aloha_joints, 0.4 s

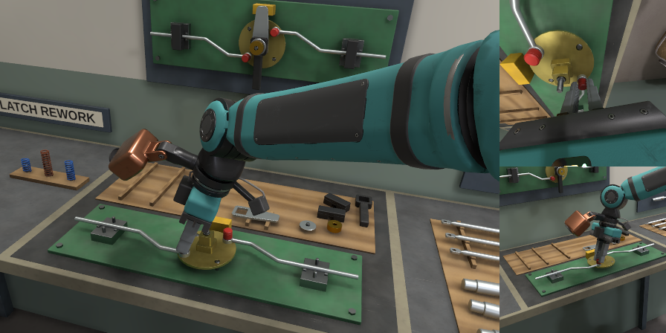R joints -46 -12 124 19 57 -61, 360 402 50, -5 34 -94, -99 -15 0, 16. Camera -165 187 480, 87 18 -45, 23 -97 5
[-0.811, -0.202, 2.163, 0.328, 0.986, -1.065, 0.14]

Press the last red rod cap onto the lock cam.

[-0.811, -0.197, 2.173, 0.332, 0.974, -1.070, 0.00]
